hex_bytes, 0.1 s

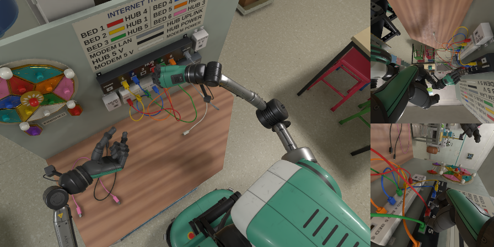R -31 737 513, -50 51 70, -82 -2 -57, 12, tips 18 27 124, 16 64 126, 7 45 63, -10 43 56, -22 42 51. L -132 660 241, 39 -32 86, -59 -81 -4, 17, tips 15 -25 125, 16 -69 125, 6 -43 74, -10 -40 66, -21 -39 60. Base. Camera 1099, 9 92 39, 100 -9 0

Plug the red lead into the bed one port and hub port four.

81C806737800800800E137FF81D7FD800800800800800800800800800800800800800800800800800800D2E800800800800800800800800800800800800800800800800800800
